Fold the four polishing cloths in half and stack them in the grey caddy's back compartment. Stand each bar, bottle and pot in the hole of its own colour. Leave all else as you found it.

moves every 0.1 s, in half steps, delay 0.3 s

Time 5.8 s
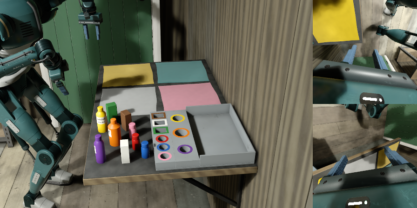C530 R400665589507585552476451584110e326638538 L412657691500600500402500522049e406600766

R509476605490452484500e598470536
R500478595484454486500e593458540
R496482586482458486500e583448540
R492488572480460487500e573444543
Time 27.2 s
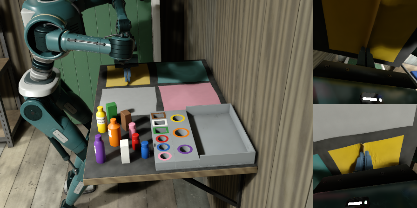C530 R458694645500600500401500490002e461623571 L452694693500600500401500490002e434618762

R499450498 L500450500
R500448500498500501500 L500446500
R502448499 L501446502
R502448499 L498446501
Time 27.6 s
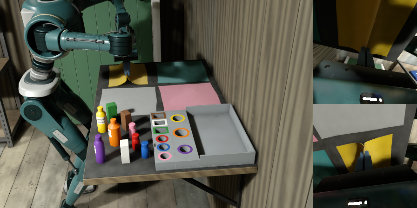C530 R458686645500600501401500490002e461618570 L452686693501600500401501489002e433614763

R500448500 L498448501
R499448498 L500446500e492470502
R499446498e496466499 L500446500e492468500
R500450500e495468497 L498450501
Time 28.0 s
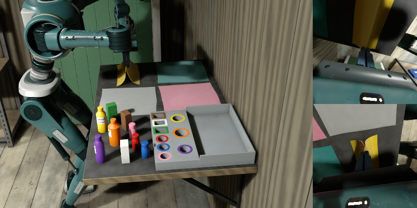C530 R459674645499600500401499490002e461613570 L452674693501600500401501489002e431609764

R502452499e496474501 L500452500
R502460499e496478501 L500458500
R499468498 L500466500
R499478498 L500478500
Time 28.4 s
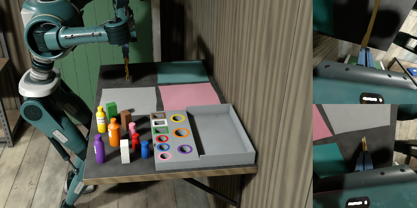C530 R458663645500600500400500490002e460606569 L452663693501600500401501489002e430603764

R500486500 L500488500
L501494502
R500498500
hold
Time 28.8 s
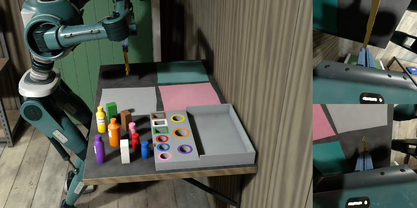C530 R458656645499600500400499490002e459603569 L452656693501600500401501489002e429600764

L500500500
hold
hold
hold
